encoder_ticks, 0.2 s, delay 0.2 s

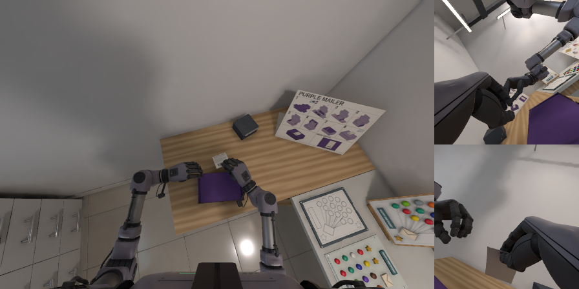R joints -27 -6 116 91 -42 -82, 381 -35 165, 57 64 -52, 53 20 82, 0, tips 15 39 124, 21 50 125, 5 51 125, -11 50 121, -28 48 109. L joints -14 17 110 102 -75 -84, 333 85 159, 14 -76 -63, -11 62 -78, 8, tips 15 -35 124, 21 -58 126, 5 -59 126, -12 -58 121, -31 -60 110. Torso joints 569. Base. Head 0 69. Camera 217 -1 856, 36 0 -93, 0 -100 0
1745,1976,3371,3089,1569,1112,0,15,39,124,21,50,125,5,51,125,-11,50,121,-28,48,109,1893,2236,3296,3214,1197,1093,8,15,-35,124,21,-58,126,5,-59,126,-12,-58,121,-31,-60,110,569,0,0,2048,2049,2830

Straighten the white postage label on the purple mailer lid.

1746,1974,3370,3089,1570,1111,0,16,48,121,20,45,123,5,47,124,-11,50,121,-28,49,110,1895,2237,3295,3214,1197,1093,9,15,-35,125,21,-59,126,5,-58,125,-12,-58,122,-30,-60,110,569,-76,60,1925,2048,2830
